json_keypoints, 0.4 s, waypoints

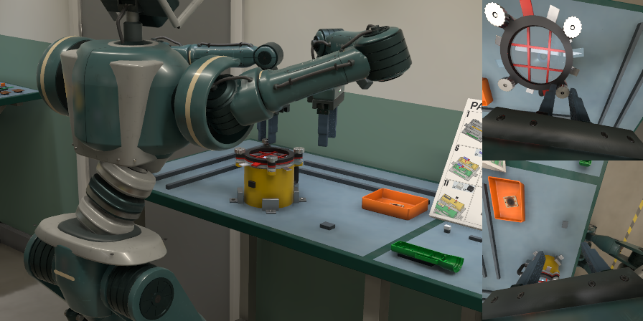R 370 -252 212, 0 1 -100, -94 -35 0, 70. L 479 1 145, 0 1 -100, 14 99 1, 25. Base. Camera -1089 -1207 659, 74 61 -28, 64 -77 1
{"right": {"points": [369.6, -252.5, 331.5, 412.1, -235.9, 211.8, 327.9, -267.8, 211.3]}, "left": {"points": [478.0, -0.6, 265.3, 481.7, 22.9, 145.6, 475.3, -21.7, 145.1]}, "base": [0.0, 0.0, 0.000]}

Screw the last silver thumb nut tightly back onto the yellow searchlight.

{"right": {"points": [369.6, -251.9, 332.1, 412.0, -235.3, 212.3, 327.8, -267.3, 211.9]}, "left": {"points": [479.0, -0.6, 265.5, 498.0, 9.6, 145.6, 461.0, -9.5, 145.4]}, "base": [0.1, -0.1, 0.000]}
